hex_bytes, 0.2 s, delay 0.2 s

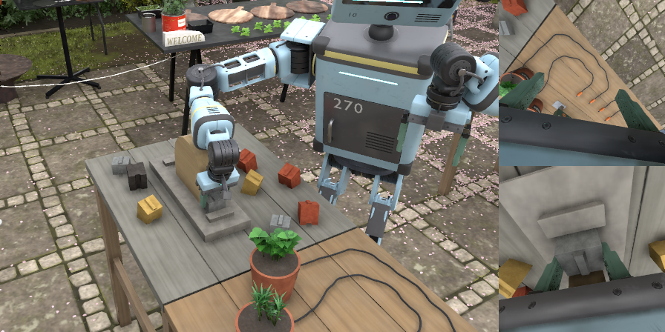R -78 870 1137, -16 95 27, -86 0 -50, 55. L 416 553 917, 0 100 0, 90 0 -45, 110. Base. Camera 1771, 2 55 84, 100 -3 0

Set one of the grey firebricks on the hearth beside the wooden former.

80280080A80080080097A800800800800800800000800800800
